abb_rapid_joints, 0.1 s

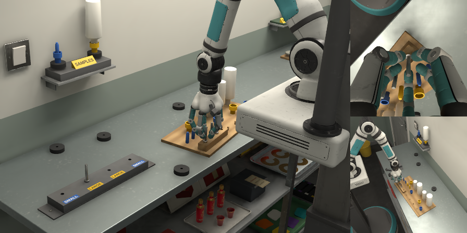R joints 4 33 133 0 14 2, 423 -23 75, 0 0 -100, 100 -10 0, 27, tips 0 -21 147, 21 -7 146, 13 18 147, -12 17 147, -21 -6 146. Torso joints 820. Base. Camera -490 1265 865, 57 -70 -42, -76 -64 4
MoveAbsJ [3.7,33.5,132.5,-0.2,14.2,2.2], vmax, fine, tool0;
g_MoveTo 27.1;
Set_thumb [0.0,-21.4,146.8];
Set_index [20.6,-6.6,146.3];
Set_middle [12.8,17.8,146.6];
Set_ring [-12.5,17.2,147.0];
Set_little [-20.5,-6.5,146.3];
Set_torso [819.5];
Set_base [0.0,0.0,0.0];

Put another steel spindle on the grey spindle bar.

MoveAbsJ [3.7,35.5,132.0,-0.2,12.4,2.1], vmax, fine, tool0;
g_MoveTo 16.7;
Set_thumb [0.0,-16.8,146.8];
Set_index [16.6,-5.5,146.2];
Set_middle [9.9,13.9,146.6];
Set_ring [-8.7,12.4,146.1];
Set_little [-16.5,-5.4,146.2];
